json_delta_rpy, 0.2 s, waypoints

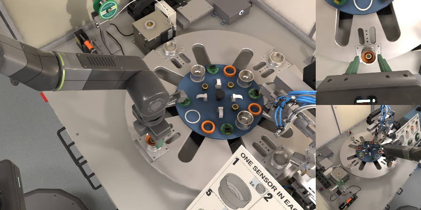R 583 3 52, 0 0 -100, 25 -97 0, 51. Base. Camera 479 -371 877, 16 48 -86, 93 -36 -3

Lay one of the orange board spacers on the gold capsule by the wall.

{"arm": {"position": {"x": 0.1, "y": 0.0, "z": 0.1}}, "base": {"forward": 0.1, "left": 0.0, "turn_left": 0.0}}
